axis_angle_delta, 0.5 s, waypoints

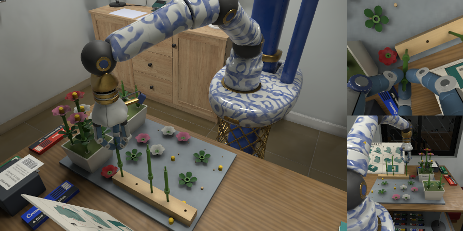R 628 -147 951, 0 0 -100, 80 61 0, 5, tips 0 -11 146, 9 5 146, -9 5 146. Base. Camera 968 263 1426, -67 -44 -60, -54 84 -1

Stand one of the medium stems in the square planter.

position: -0.8 -0.4 9.7; rotation: -0.38 -0.90 -0.19 0.1; gripper: 0.0; thumb: 0.0 0.4 -0.2; index: -0.6 -0.3 -0.3; middle: 0.6 -0.2 -0.3
base: 0.0 0.0 0.0
